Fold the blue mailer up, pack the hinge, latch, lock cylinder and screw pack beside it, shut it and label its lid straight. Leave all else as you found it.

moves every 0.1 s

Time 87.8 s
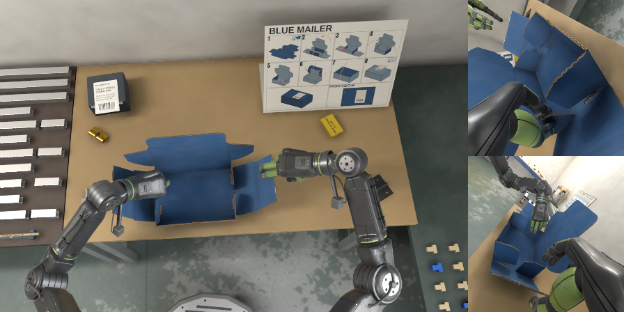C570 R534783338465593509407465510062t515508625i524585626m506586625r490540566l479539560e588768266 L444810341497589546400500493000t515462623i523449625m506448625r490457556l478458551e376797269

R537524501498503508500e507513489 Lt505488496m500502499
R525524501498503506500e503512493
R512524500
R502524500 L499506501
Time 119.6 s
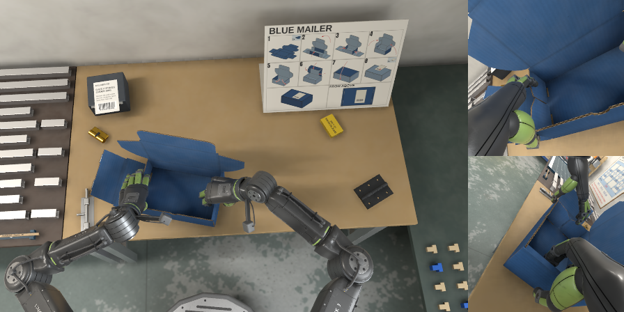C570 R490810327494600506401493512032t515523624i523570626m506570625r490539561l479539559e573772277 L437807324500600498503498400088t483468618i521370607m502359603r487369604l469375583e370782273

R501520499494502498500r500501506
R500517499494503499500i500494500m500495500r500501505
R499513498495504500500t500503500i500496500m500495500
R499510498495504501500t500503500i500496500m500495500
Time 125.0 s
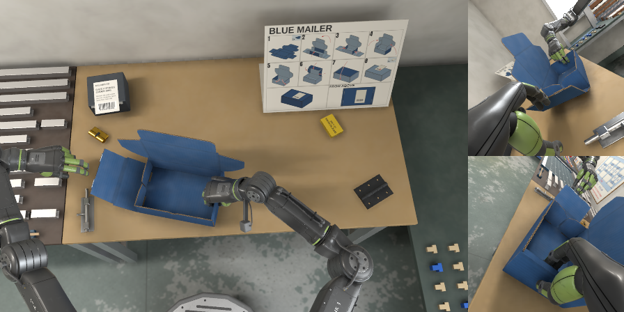C570 R488810327492600502402492518004t515536624i523554625m505554625r490544556l478541551e573772277 L385798346545589502411545494062t515492624i524415626m507415625r490460566l479461560e373768281

L504522499
L504521498
L503512499
hold
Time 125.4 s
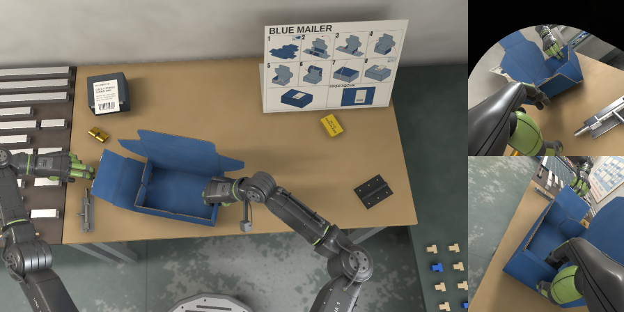C570 R488810327493600502402492518004t515535624i523554625m505554625r490544556l478541551e573772277 L387807345544590502411544495062t515492624i524415626m507415625r490460566l479461560e374772281

hold
hold
hold
L502498499
L510496499
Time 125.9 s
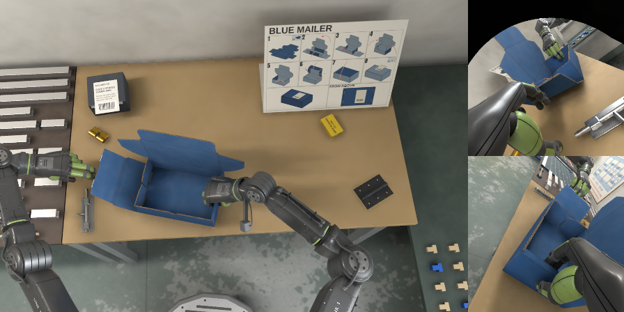C570 R488810327492600502402492518004t515535624i523554625m505554625r490544556l478541551e573772277 L387806346544590502410544495062t515492624i524415626m507415625r490460566l479461560e374772281

L518492500500501500500
L523485498
L524480496e489507488
L524478494
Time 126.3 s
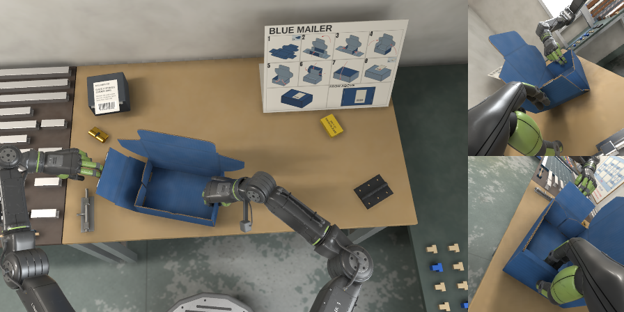C570 R488810327492600502402492518004t515535624i523554625m505554625r490544556l478542551e573772277 L397800345544590502410544496062t515492624i524415626m506415625r490460566l479461560e371776276

L526479494
L527482494
L528484494500501499500
L529489495500503497500
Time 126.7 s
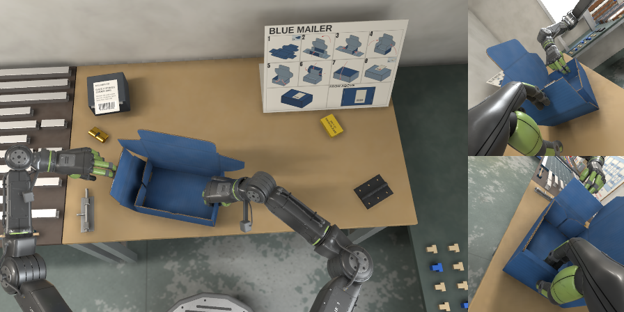C570 R488810327492600502402492518004t515535624i523554625m505554625r490544556l478541551e573772277 L409793342545589501411545497062t515492624i524415625m506415625r490460566l479461560e368778273

L531494496500506495500
L531500496500507494500
L531504497500507493500
L531507497500507493500e512509507
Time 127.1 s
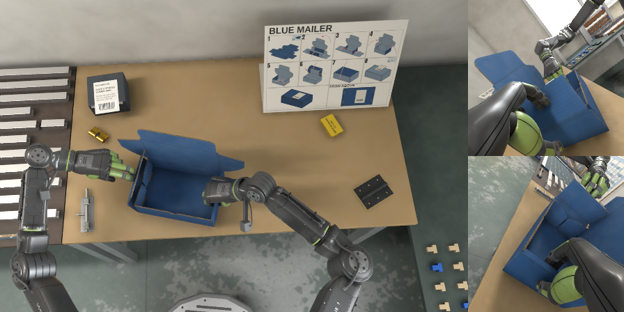C570 R488810327493600502402492518004t515535624i523554625m505554625r490544556l478541551e573772277 L422793341553585496415553506062t515492624i524415625m506415625r490460566l479461560e373782276

Rt500520493m500493497 L530510496499507494500
L528514496499506495500
L526517496500505497500
L522517496501505504500
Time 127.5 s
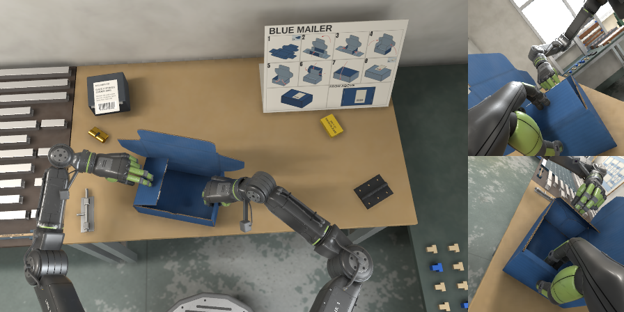C570 R488810327493600502402492518004t515535624i523554625m506554625r490544556l478541551e573772277 L434800339557582491419558513061t515492624i523415625m506415625r490460566l479461560e379787278

L517515495502505510500
L510509496
L503502498501501503500
hold
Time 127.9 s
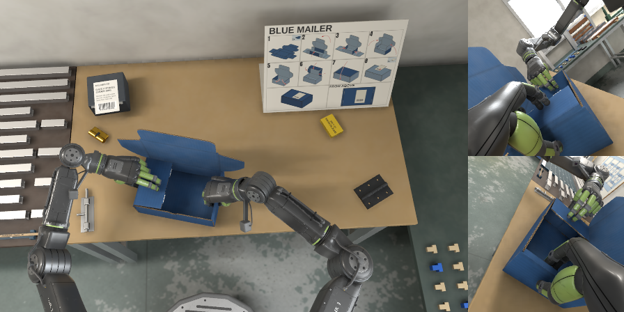C570 R488810327492600502402492518004t515535624i523554625m506554625r490544556l478541551e573772277 L437803338549586490415550517062t515492624i523415625m506414625r490460566l479461560e381787279

Lm500500501
L501500499500500501500t500494500i500505500
L501502499500500504500
L501503499501500507500i500499500
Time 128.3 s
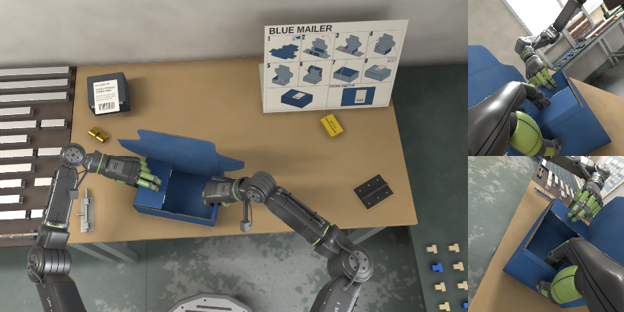C570 R488810327492600502402492518004t515535624i523554625m506554625r490544556l478541551e573772277 L437804338546588490413547517058t515488624i524416626m506414626r490460566l479461560e380787279

L501503500502500508500i500501500m500503499
L500504500502500508500t501495500i500504500m500505499r500500498l500500498
L500504500501500507500r500500497l501500497
L499503500501500507500t500495500i500506500m500505500r500500497
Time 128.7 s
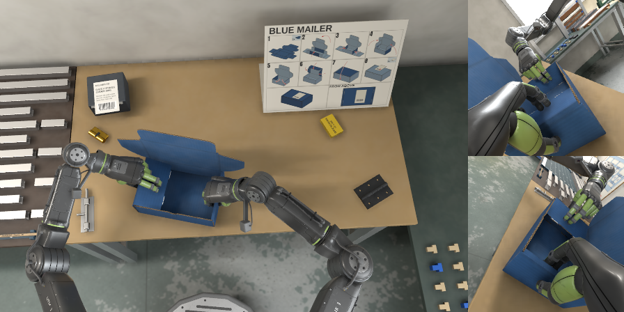C570 R488810327492600502402492518004t515535624i523554625m506554625r490544556l478541551e573772277 L436806338536593492409537518051t515484624i524418626m506417625r490460564l479461557e380785280

L499503500502500507500t500495500i500506500m500505500r500500497l501499498
L499503500502500507500t500495499l500499498
L498504500501500506500t500495499i500505499m500504499r500499498
L497504500501500504500t500495499i500505499m500504499
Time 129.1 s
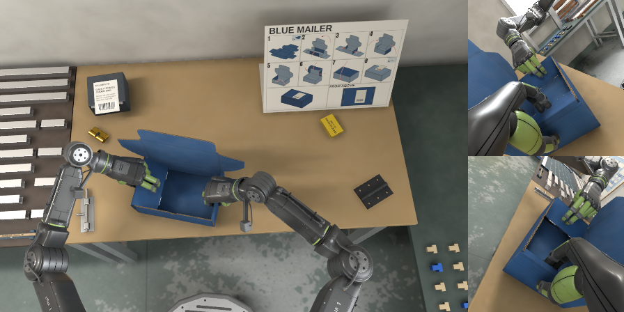C570 R488810327492600502402492518004t515535624i523554625m506554625r490544556l478541551e573772277 L435807338527596494406528519042t515480624i524423625m506422625r490459561l479460555e380784280

L496504500501500503500t500496500i499505500m500504500r500499499l500500499
L495506500500500503500i499505500
L495513499500500502500t500497500i500504500
L495520497500500503500
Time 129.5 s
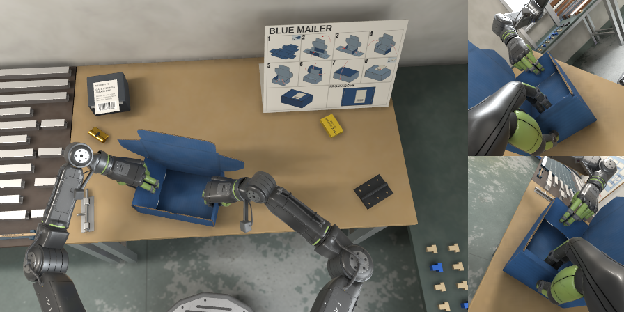C570 R488810327492600502402492518004t514536624i523555625m506555625r490544556l478542551e573772277 L434809338525597496405526520039t515476624i524422626m506422625r490458559l478460554e379784280

L497519497501500510500
L497519497501500514500
R499500501500500500500 L499499501499500496500
Lt500497500i499505500m500504500
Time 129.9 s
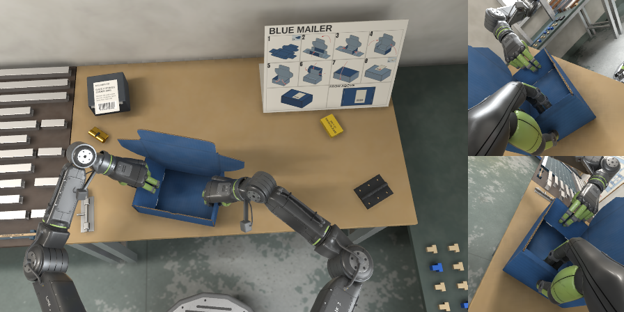C570 R488810327492600502402492518004t514536624i523555625m506555625r490543556l478541551e573772277 L434809339522597497405522521036t516475624i524424625m506424625r490458560l478460554e379784280

hold
R501500498 Lt500497499i500505499
L500501498t500496499i500506499m500504499
R502502498 L499504497499499502500
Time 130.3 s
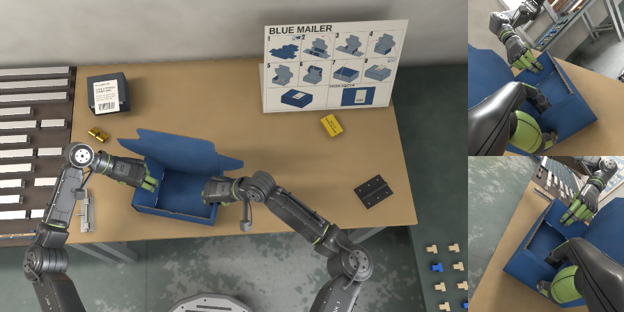C570 R488810328492600502402492518004t514536624i523555625m506555625r490543556l478541551e573772277 L434809339523597497405523520032t515474624i524427625m507427625r490458559l478460554e379784280

R504506497499500499500 L498513495500499510500
R506509496 L497521493500499517500
R506510496 L498523493500499520500m500503500
R505510497498501498500t503519492m500489494 L498524494500499520500t500497500i500503500
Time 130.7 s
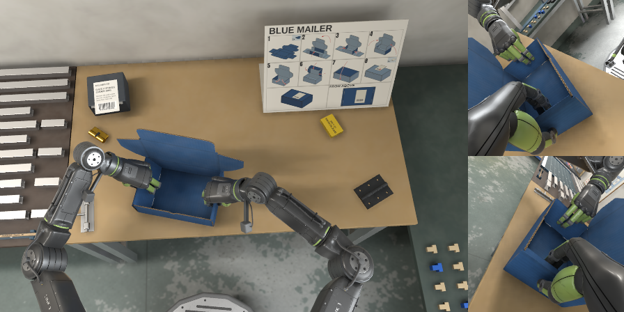C570 R488810327492600503402491518004t514538624i523557625m506557626r490544556l478541551e573773277 L434811338500600502402500520026t515472623i524430625m506430625r490458555l478460554e379782281

L497523494499500513500
L496522495497500506500t500496500i500503500m500502500
Lt501494499i500504499m500503499r500500506
Lt501493498i499504499m500504499r500500505l501499499
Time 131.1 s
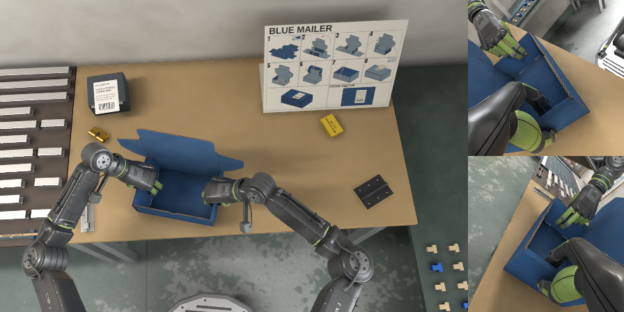C570 R488810327493600503402492519004t515538623i523557625m506556625r490544556l478542550e573773277 L434812338492600504402492520023t515471624i524433625m506432624r490458553l478460554e380781282

Lt501491498i499505499m500504499
Lr500500504l500499498
Lt501490497m500503499r500499504
L494519496496499499500t501493499i500502500m500502500r500500502
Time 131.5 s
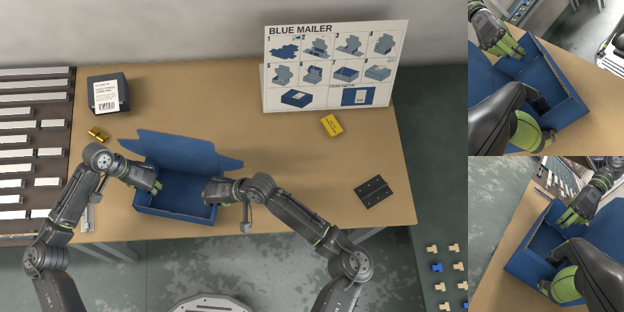C570 R488810327493600503402492519004t515538623i523557625m506557625r490544556l478542550e573773277 L434812338492600504403491521021t515471623i523435624m507435624r490457552l478459552e380781282

L493520497495498495500t500498500i501500500m500499500r500500501l501500501
L492521497495498493500t500501500i500498500m500497500
L491521497496498495500t500500499i500497500
Lr500500502
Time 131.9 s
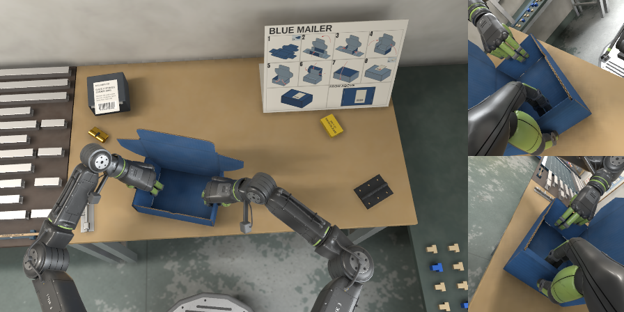C570 R488810327492600504402492518004t515538623i523557625m506557625r490544556l478542550e573773277 L435813338498600504402497521029t515476624i523432625m507432624r489458550l478459553e380782281

Lr500500503
L490516497495498497500
L492506497494498494500t500496500r501500504
L494497497494498490500r501500504
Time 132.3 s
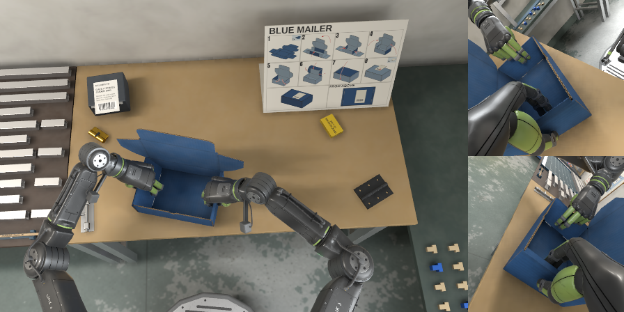C570 R488810327493600503402492518004t515538623i523557625m506557625r490544556l478542550e573773277 L435812337501600501402501521031t514476624i523430625m507430624r490458552l478459553e380782281

L495493498495498487500t500495500m500501500
L496492500496498486500t501495499r500501503
L499491501496499486500t501495499i499503500
L501491501497499487500i499503499
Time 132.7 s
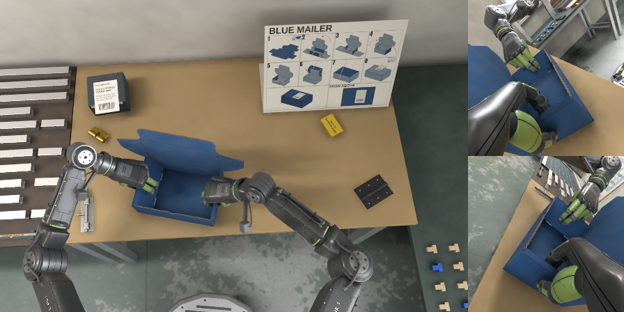C570 R488810327493600503402493519004t515537623i523556625m506556625r490544555l478541550e573772277 L434809337520598495404521519029t515474624i523430625m507430625r490458555l478459553e379784280

Li499503499m500503499r499500499
Li500503499
hold
Lt500495498r500500499
hold
Lt500494498
L502499500t499494499
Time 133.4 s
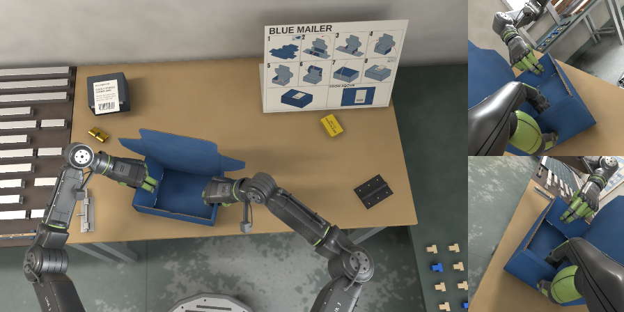C570 R489810327493600503402492519004t515537623i523556625m506556625r490544555l478541550e574773277 L434808338524597495405524518029t515475623i523431624m507431624r490458554l478459553e379785280

L503499500t499493499i500503500
hold
L502499499
Lt500492499
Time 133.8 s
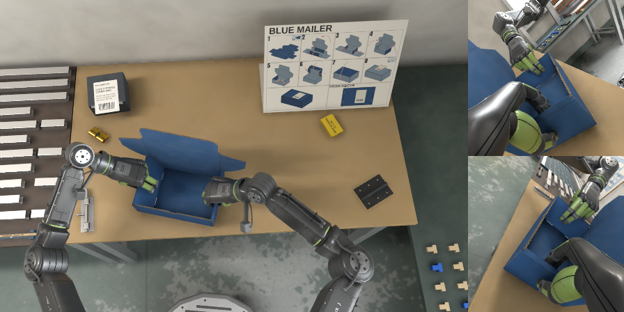C570 R489810327493600503402492519004t515537623i523556625m506556625r490544555l478541550e574773276 L435808338524597495405524518028t515475624i523432625m507432624r490458554l478459553e380785280

Lt500495500i500500501m499500501r500501503l501502505
L501500499t501484496i500506499m499505499r500502510
L500500499t503472490i499513496m499512496r500501507l501500502
L499500500499501498500t504465485i498518494m500516493r500499502l501499498
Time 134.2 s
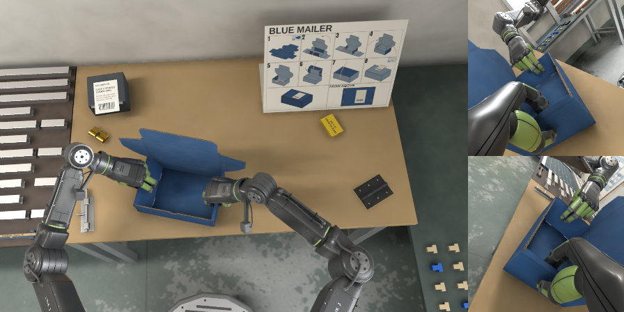C570 R489810327493600503402492519004t515537624i523556625m506556625r490544555l478542550e574773276 L434808338524597495405525519016t515469623i523439623m506438622r490459561l479460557e379785280

L498500500499501496500i498513495m500511495r500499498
L498499500499500496500t504467486i498512497m500510497r500499498l500500498
L498499500498499496500i499512496r500499498l500500498
L497499500498499496500t504468486i499514495m499512496r500499498l500500498
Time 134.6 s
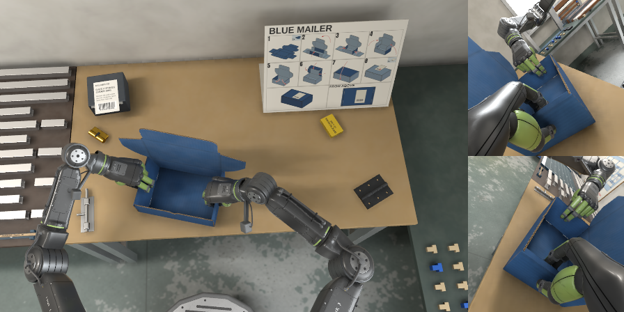C570 R489810327493600503402492519004t515537624i523556625m506556625r490544555l478541550e574773276 L433808338529595494406530519012t515466623i523439624m507439623r490457559l478460554e379785279

L497500500499500497500t504468485i498517494m499515494r500499498l500499498
L497502499499500498500t503468485m499516493r500500498l500499498
L496504497i497518493m499517492e495499497
L498503496501500506500
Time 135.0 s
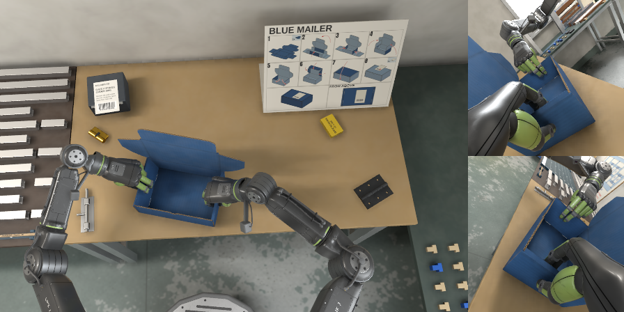C570 R489810327493600503402493519004t515537624i523556625m506556625r490544555l478542550e574772277 L433809338532595494407532519010t515464623i524439625m507439624r490456557l478459552e379786279

L500501497502500515500
R503509498498500500500 L503501498503500520500
L504501498503500521500
L505500498503500521500
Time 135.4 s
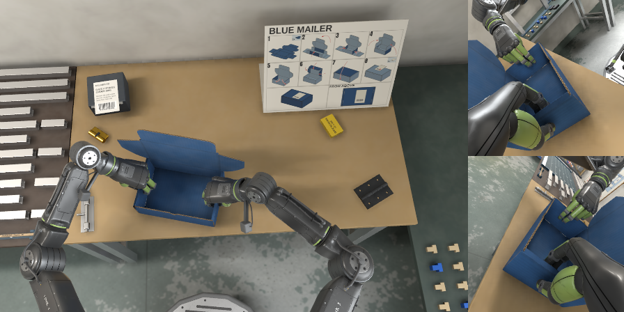C570 R489810327493600503402492518004t515537624i523555625m506555625r490544555l478542550e574773277 L432810337504600499402504520005t515463622i523443624m507443623r490457556l478459552e378781281

L505500498504500520500t503471486m499512494r500500499l500499499
L504500498503500514500
L502500498501500506500
R503509498 Lt503469484i498512495m498510496
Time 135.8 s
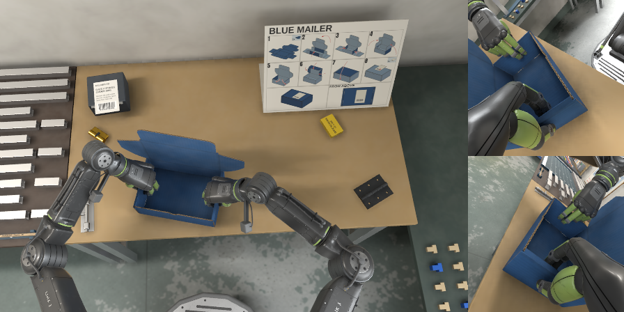C570 R489810327493600503402492518004t515537624i523555625m506555625r490544555l478542550e574773277 L433810337487599502403487519005t515464623i523444623m507444622r490457555l478458551e380779283

hold
hold
L499499500499500496500
L498499500498500489500
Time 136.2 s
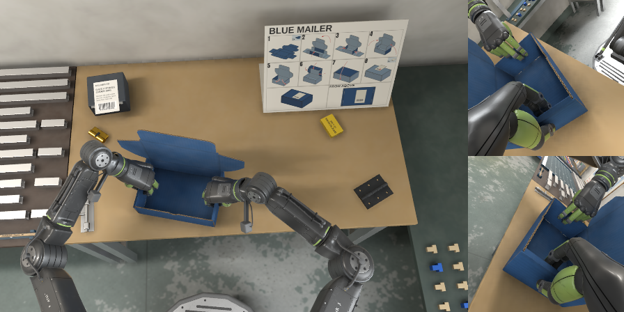C570 R489810327493600503402492518004t515537624i523555625m506555625r490544555l478542550e574773277 L433810337492600501402492520004t515463623i524444623m505444622r490457555l478458551e380779283

L497499501497500484500
L496499501497500483500
L496499500497500484500
L496499500497500484500
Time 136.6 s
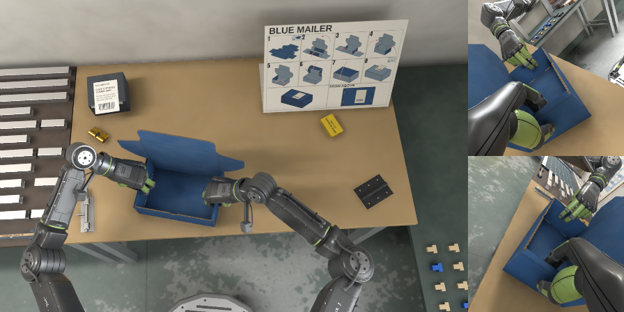C570 R489810327493600503402492518004t515537624i523555625m506555625r490544555l478542550e574773277 L432809337518598496404518520004t515462622i524443624m505443624r490456556l478458551e378783280

L496499501497499483500t503471486i497514494m500512494
L496499501496499483500
L496499501497499488500
L498499500
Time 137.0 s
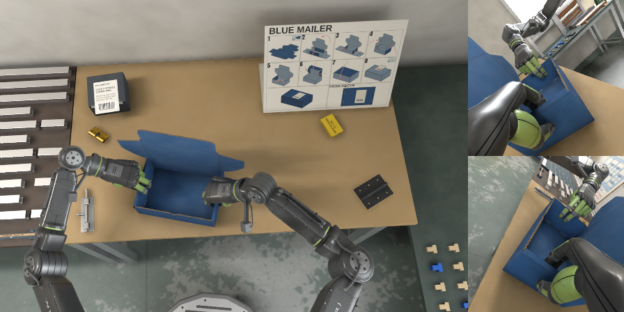C570 R489810327493600503402492518004t515537624i523555625m506555625r490544555l478542550e574773277 L432809337537593493409537519005t515462622i524442625m505442625r490456557l478458551e378787278

L500499500499500504500t503472486i496516492m501514491
L502498499500500512500
L504499499502499516500
L504499499502499517500
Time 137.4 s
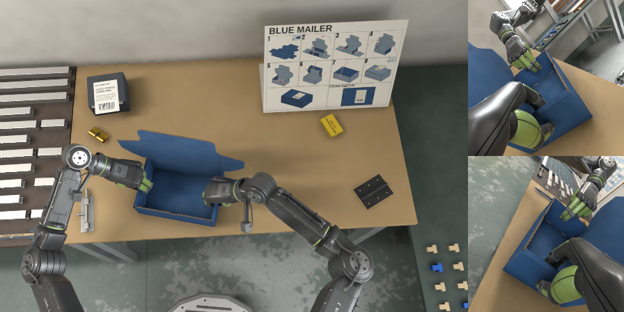C570 R489810327493600503402492518004t515537624i523555625m506555625r490544555l478542550e574773277 L432809337520598497404520519003t515461622i521443624m508443624r490457555l478458550e378785279

L504500498502500517500i499515493m497512493e500487506
L505500498502500517500
L505499499502500517500
L505500499503500517500
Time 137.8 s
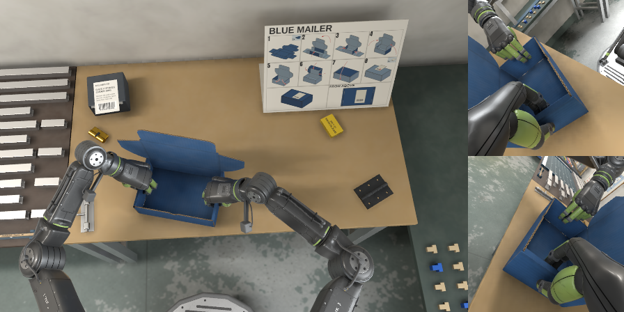C570 R489810327493600503402492518004t515537624i523555625m506555624r490544555l478542550e574773277 L432810337494600500402494519003t515462622i522444623m506444622r490457555l478458551e379780282

L504500499502500512500i498513495
L503499499
hold
hold
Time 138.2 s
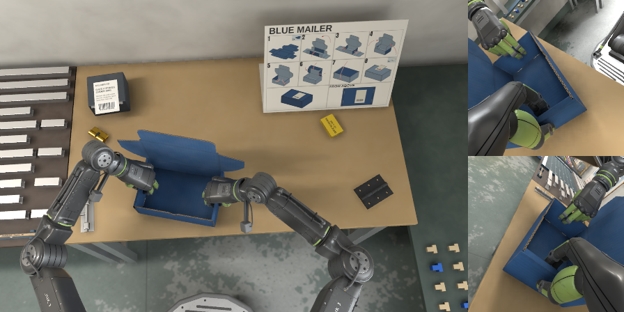C570 R489810327493600503402492518004t515536624i523555625m506555624r490544555l478542550e574773277 L433810337487599501403487519003t515463623i522444623m506444622r490457555l478458551e380778283

L500499500499500493500
L499499500498500487500
L498499500498500484500t502470485i499511495m500509496
L497499500497500484500
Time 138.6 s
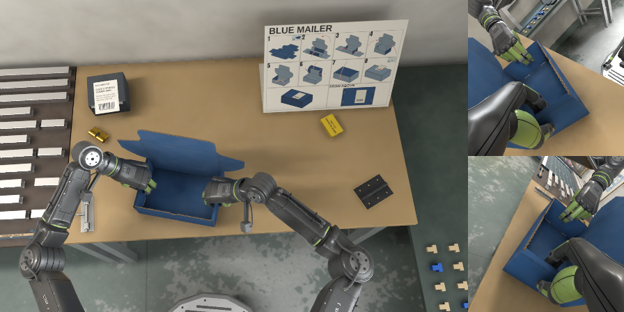C570 R489810327493600503402492518004t515536624i523555625m506555624r490544555l478542550e574773277 L432810337506600498402507519003t514462623i522444623m506444623r490457555l478458551e379781281

L497499500497500484500
L498499500497500484500
L497499500497500484500
L497500500496500484500t502472485i498513494m499512493
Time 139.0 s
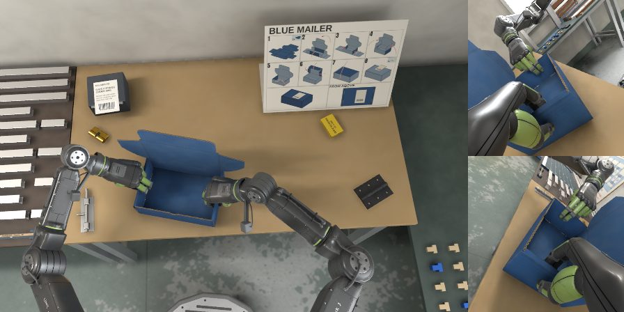C570 R489810327493600503402492518004t515537624i523555625m506555625r490544555l478542550e574773277 L432809337530595494407531519003t515461622i523443624m507443624r490456557l478458551e378785279

L497500500496500484500
L497500500496499485500
L498499500497499490500t502473487i499515494
L500499500499500497500
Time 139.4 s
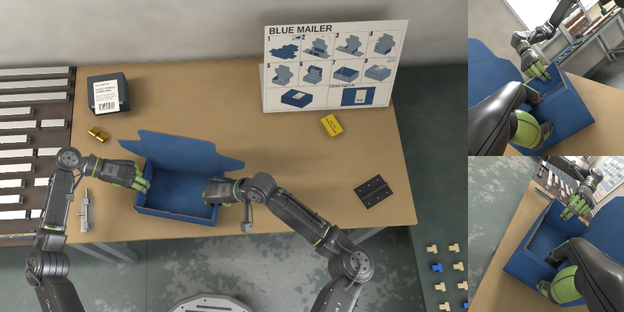C570 R489810327493600503402492518004t515537624i523555625m506555624r490544555l478542550e574773276 L431810337546588491413547517003t515459621i524441625m507441624r490457556l478458551e379788277

L502498499501500506500t502476488i498518492m498515491
L504497498502500512500
L504497498503501515500
L505499498503501516500e497488505
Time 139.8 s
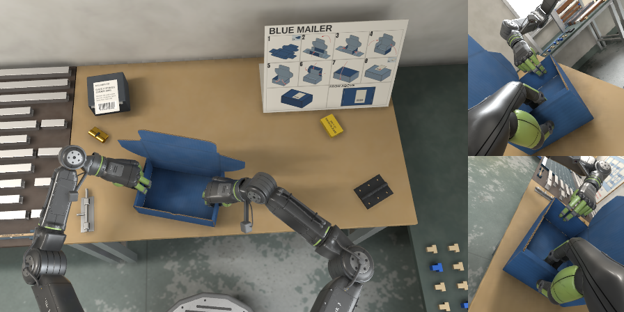C570 R489810327493600503402492518004t515536624i523555625m506555624r490544555l478542550e574773276 L432809338530595494406530518003t515459621i525441624m507441624r490458553l478458550e378786278

L505500498503501517500
L506501497502501518500
L507501497502502518500t501477489m499516491
L506501498502502518500
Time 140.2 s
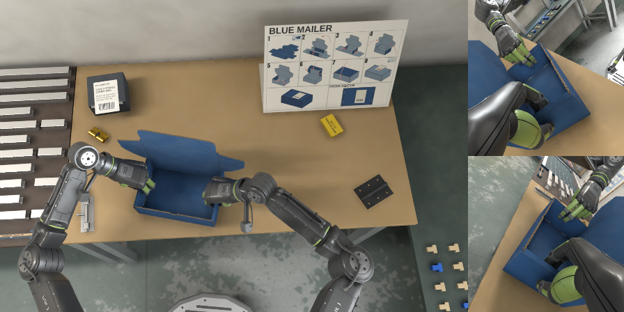C570 R489810327493600503402492518004t515536624i523555625m506555624r490544555l478542550e574773277 L432809337506600499402506519003t515461622i525444624m508443623r490457555l478458551e378781280

L505500498503501518500t503474487i496514494m498512493
L505501498503501516500
L504501498502501510500
Lt503472486i496512495m499510495
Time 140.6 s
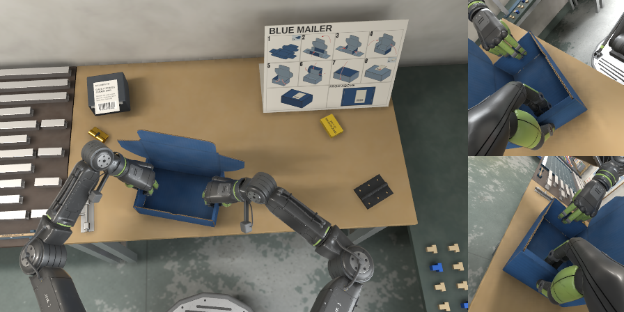C570 R489810327493600503402492518004t515536624i523555625m506555624r490544555l478542550e574773277 L433809337487599502403487519003t514463623i524445623m506444622r490457555l478458551e380778283

L502500500500500501500
hold
L502501500
L502506499
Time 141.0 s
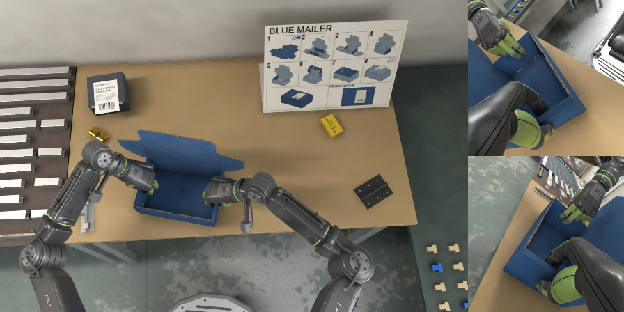C570 R489810327493600503402492518004t515536624i523555625m506555624r490544555l478542550e574773277 L433810337487599502403487519003t514463623i521445623m505444622r490457555l478458551e380778283

L502512499
L501517500
L501521500t506469484m500509496
L501521500
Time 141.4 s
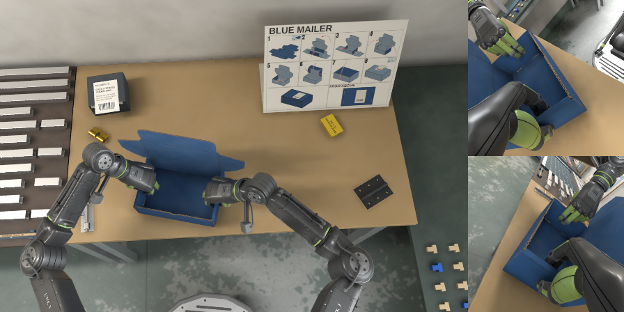C570 R489810327493600503402492519004t515537624i523555625m506555625r490544555l478542550e573773277 L433811337487599503403487519003t514464623i521446622m506446620r490457555l478458551e380779283

hold
hold
Rt501510497i500495498m500495498 L500509500498500498500t503483494i500505498m500504499
Rt500499500i500499500m500499500 L499502500497500494500t499500500i500501500m500501500
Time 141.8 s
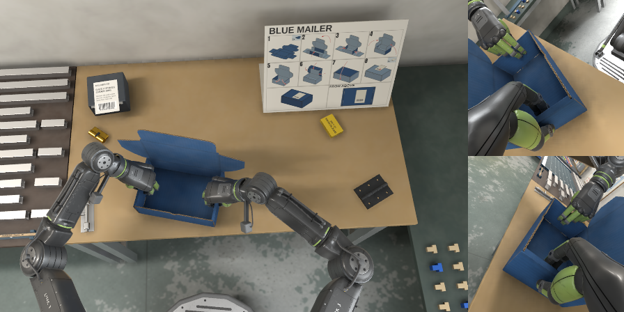C570 R489810327493600503402492519005t515536624i523556625m507556625r490544555l478542550e573773277 L433811337490599502402490519004t514464623i521445623m506445621r490457555l478458551e380779283

Rt500498500i500502500m500502500 L497499500497500491500t500502500i500498500m500498500
Rt500496500i500504500m500504500 L496496500497500489500t500504500i500496500m500496500
Rt500490500i500511500m500512500r500499502l500499501 L494497501498500491500t500510500i500489501m500489501r500501502l500501501
R504509498498501499500t500488500i500514500m500513500r500499505l500499503 L494500501499500495500t501510501i501487502m500487503r500504504l501503503
